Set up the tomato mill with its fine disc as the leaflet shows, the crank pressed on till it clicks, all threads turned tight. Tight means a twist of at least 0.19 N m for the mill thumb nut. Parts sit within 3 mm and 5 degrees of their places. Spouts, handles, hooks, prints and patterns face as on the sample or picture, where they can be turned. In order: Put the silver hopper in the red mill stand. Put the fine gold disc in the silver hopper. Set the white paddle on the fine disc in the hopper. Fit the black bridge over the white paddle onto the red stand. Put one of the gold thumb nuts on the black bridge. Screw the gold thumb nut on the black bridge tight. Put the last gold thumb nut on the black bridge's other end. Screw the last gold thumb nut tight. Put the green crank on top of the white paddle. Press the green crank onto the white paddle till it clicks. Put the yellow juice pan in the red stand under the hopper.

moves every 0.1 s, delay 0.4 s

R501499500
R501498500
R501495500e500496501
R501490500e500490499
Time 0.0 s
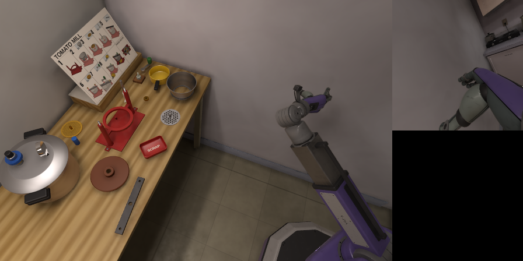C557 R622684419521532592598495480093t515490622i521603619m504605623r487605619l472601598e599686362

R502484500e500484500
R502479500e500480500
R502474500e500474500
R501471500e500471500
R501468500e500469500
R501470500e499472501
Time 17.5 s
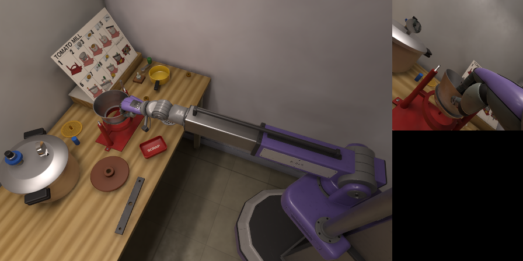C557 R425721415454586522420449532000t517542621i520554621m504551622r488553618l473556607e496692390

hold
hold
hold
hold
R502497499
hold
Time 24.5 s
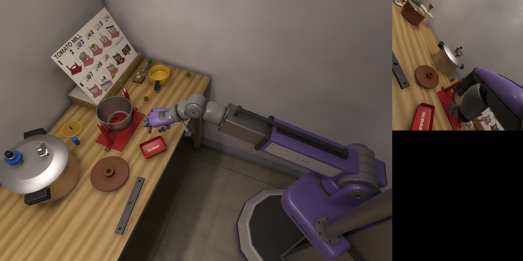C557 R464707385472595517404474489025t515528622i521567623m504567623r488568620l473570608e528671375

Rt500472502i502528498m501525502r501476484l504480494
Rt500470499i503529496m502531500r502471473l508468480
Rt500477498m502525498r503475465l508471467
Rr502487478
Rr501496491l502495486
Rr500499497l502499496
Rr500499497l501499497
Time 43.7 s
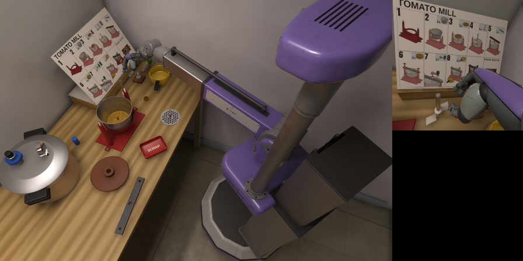C557 R417730489465589469434500575027t515526622i523569623m507568622r491532578l482532570e475688470

R487537485
R486537486
R489531488t500502500i500498500m500499500
R492522491t500505500i500494500m500496500
R495515494
R498507497t500504500i500494499m500496500
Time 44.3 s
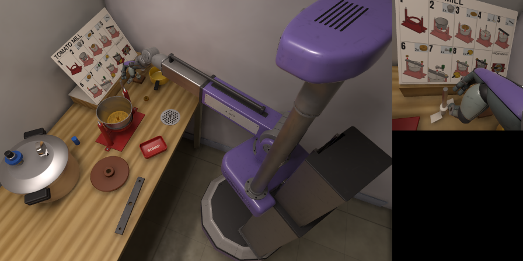C557 R414738485465589469434500575027t515526622i523569623m507568622r491532578l482532570e471697466

Rt500504500i500494499m500496500
Rm500496500
Rt500504500m500496500
Rt500504500i500497499m500496500
Rt500501500i501500500m500496500
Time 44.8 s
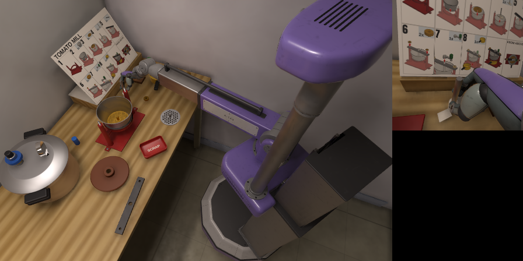C557 R409751481465589469434500575017t515531622i523563623m507564622r491532578l482532570e468707463

Ri500501500m499500500
Rt501506498i499498500m500498499r500499498l501500500
Rt501512496i498495499m500496498r500499496l501499496
Rt501508497i499496499m500497498
Rt501508497i499495499m499496498r500499496l502499496
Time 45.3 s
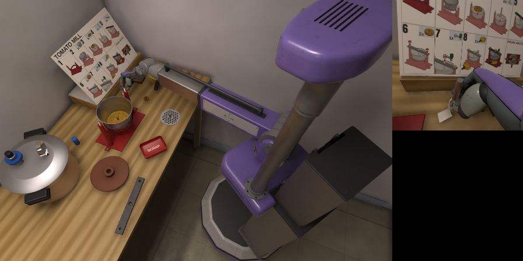C557 R409751481465589469434500575009t515534622i524558622m507559623r491532578l482532570e468707463

Rt501509497r500499496l502500496
Rt501510497m500495499r500499496l501500496
Rt501511496r500499496l501499496
Ri500495499r500499496l500499496
R501492499t501512496m500495498r500499496
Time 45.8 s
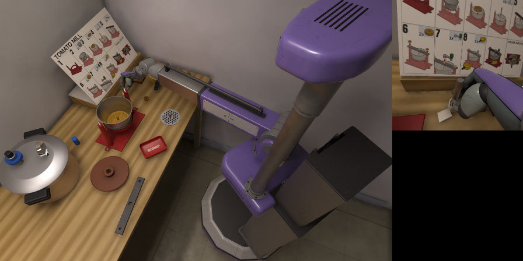C557 R409751481465589469434500575008t515536622i523558622m506559622r491531575l483531566e468707463

R501479500r500499496l500500498
R501469500r500500496l500501498
R501466500t501513495m499495497r500500496
R501474499t501514494i498494498m499494497r500500496
R501484500t502515494r500500496
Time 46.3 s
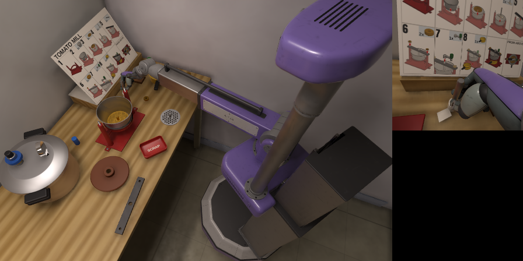C557 R409751481465589469434500575007t515536622i524557622m506558623r492529569l483530559e468706463

hold
R501497500499500501500
hold
hold
R502499500
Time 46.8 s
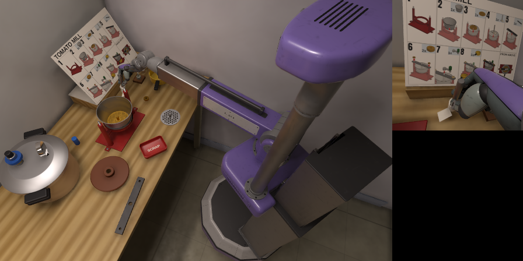C557 R409739481465589469434500575006t515536622i523557622m506558622r492529565l483531557e467696463

hold
hold
R503485496t501512496i499495499
R505469492501501500500t501511496m500495498
R507452487501502500500t501510496
R508445485500503499500i500495499
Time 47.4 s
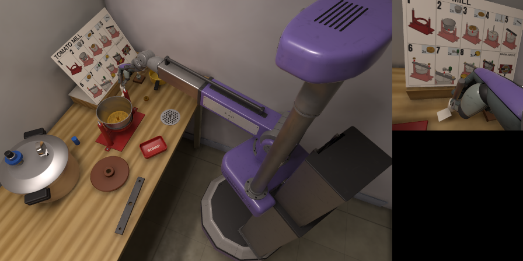C557 R409739481465588468434500575006t515536622i523557622m506558622r492529564l483531556e468696463

R508440484t501509496i500496499m500496498
R508438484500502499500i500497499
R509439483500502500500t501509497
R509439482500503500500m500497499
R509441479500503499500
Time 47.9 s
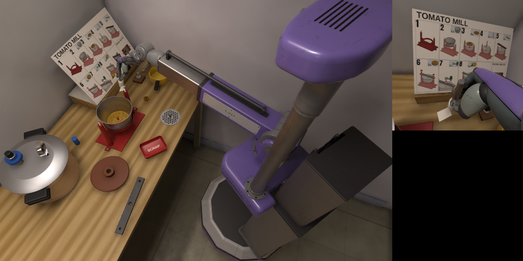C557 R411721476465589470436500577007t514536622i524557622m506558622r492529564l483531556e470684458

R508444474500503499500
R507455464500505499500
R505469453500507498500
R502495447499509498500
R498517447499509498500
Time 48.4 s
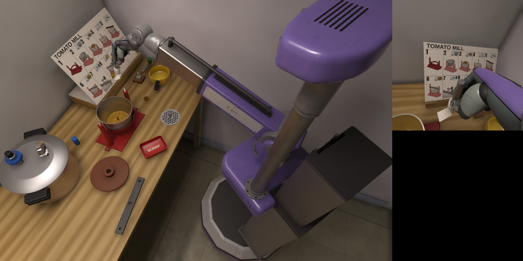C557 R414693467464589472439501580007t514535622i524557622m506558622r492529564l483531556e472659449

R496535452499509498500
R495541456500508498500
R496546460500507498500
R496548464500506499500
R498551474500504499500
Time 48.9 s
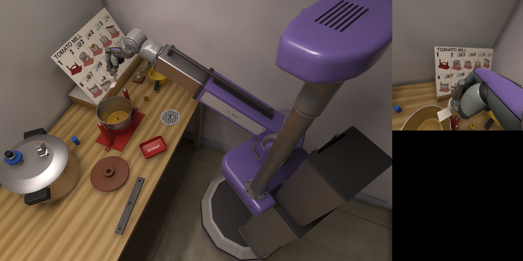C557 R414688445464590476450503587007t514535622i524557622m506558622r492529564l483531556e472650427

R499552486
R501545495
R501533499
R502518500m500496498
Rt502509497
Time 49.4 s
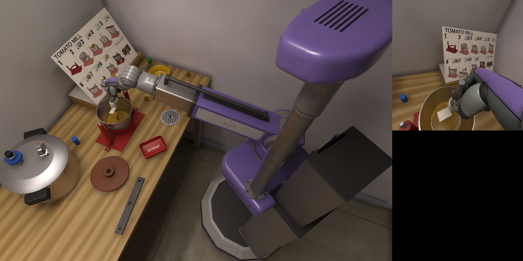C557 R412711428463591480460504591007t514535622i524557622m506559622r492529564l483531556e469669408

R501500501500501500500
hold
hold
hold
hold
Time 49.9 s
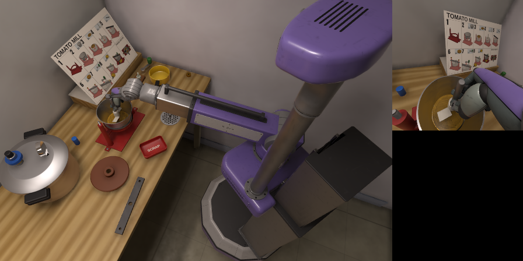C557 R412723427463591480460504591007t514535622i524557622m506558622r492529564l483531556e469681407

R501500500499501500500
R500502500498502499500
R499503500497503498500
R499503500497503498500
R500504500
R501504500
R501504500
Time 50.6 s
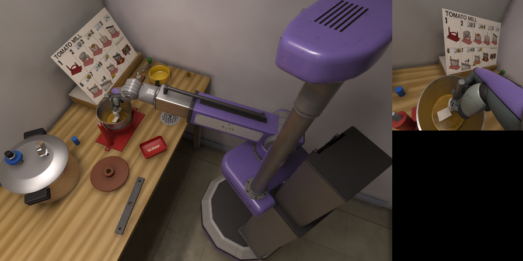C557 R411724428464591479462506592007t515535622i524557622m506558622r492529564l483531556e468681407

R501504500
R501504500
R501504501
R502504501
R502504501
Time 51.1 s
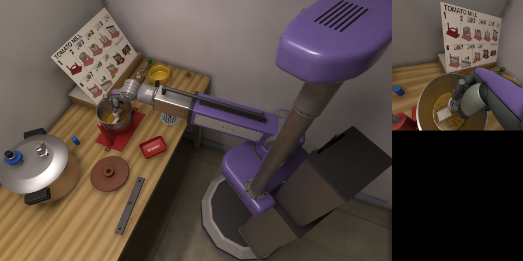C557 R411726427465591478464508593007t515535622i524557622m506558622r492529564l483531556e466683407

R501504500
R501504500
R501505500
R501505500
R501504500
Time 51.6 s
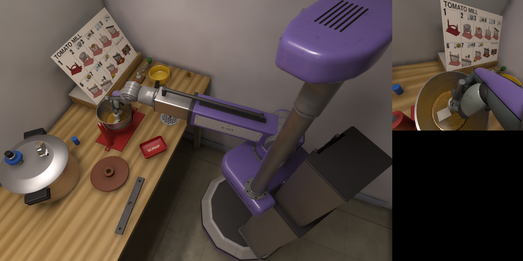C557 R411729428465591478464508593007t515535622i524557622m506558622r492529564l483531556e466685407

R501503500
R501502500
R501498500
hold
hold
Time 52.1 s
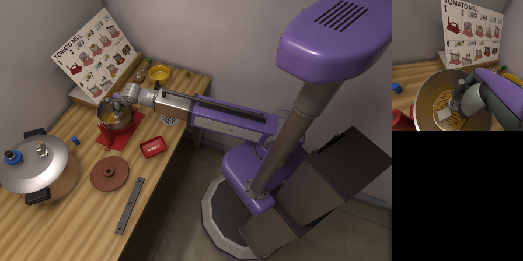C557 R411732428465591478464508593007t515535622i524557622m506558622r492529564l483531556e466687407

hold
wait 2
R501499501t500505499i499499500m500499500r500500499
Rt501500500i500499500m500499500r500500501l499500500
Rt500499500i500501500m500501500r499500500l500500499
Rr500500499l501500500
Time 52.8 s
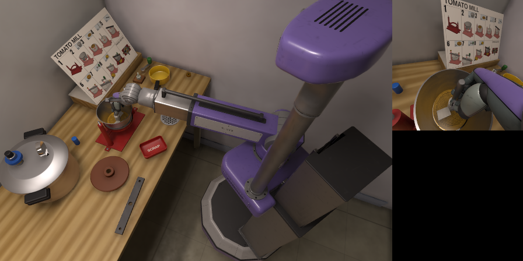C557 R411731428465591478464508593007t515535622i524557622m506558622r492529564l483531556e466687407

Rt500500499i500501500m500502499r500500499l501500500
Rt500499500i500502501m500502500
Rt500495500i500505501m500505500r500500501l500500501
Rt500492500i500510501m500508501r500501507l500500506
Rt500494500i500508501r500501506l500500510
Rl500499508
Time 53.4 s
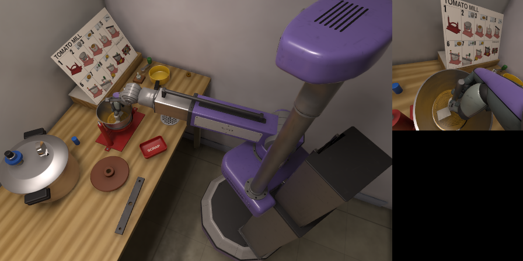C557 R411731428465591478464508593011t516533622i524559622m506560622r492529564l483531556e466687408

Rr500501503l500501507
Rm500501500r499501503
Rr499501503l500502505
Rr499501503l500501502
Rr500501503l500501502
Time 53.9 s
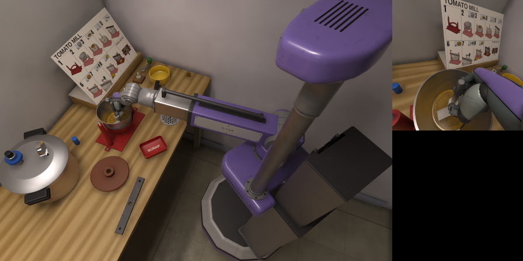C557 R411732428465591478464508593026t515526622i524568623m507568623r492530571l482531564e466687408

Rr500500502l500501502
hold
Rl501500501
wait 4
Rt500503500i500493499m500497500
Rt500505500i500491499m500495500
hold
Rt500504500m500495500
Rt500504500i500497499m500495500
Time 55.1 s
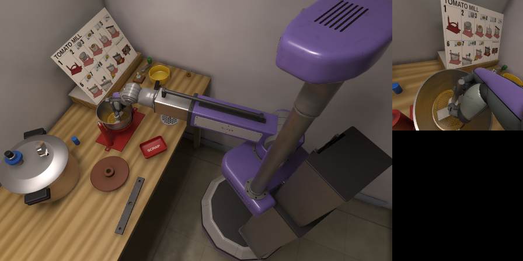C557 R411731428465591478464508593027t515526622i524568623m507569623r491531578l482532570e466687408

Rt500504500i500495499m500495500
Rt500504500m500495500
Rt499504500i499504501m500495500
Rt500501500i499503501m500499500
Rt500505498i499496499m500498499r500500499
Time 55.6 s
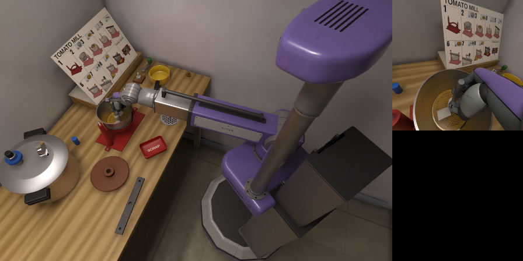C557 R411731428465591478464508593013t515532622i524559622m507561623r491531578l482532570e466687408

Rt501509496i499492498m499496497r500499496l501499497
Rt500506498i500495499m499497499
Rt500507498m500497499r500499496l502499496
Rt501508497r500499496l502500496
Rt501509497i499496499m500497498r500499496l502500496
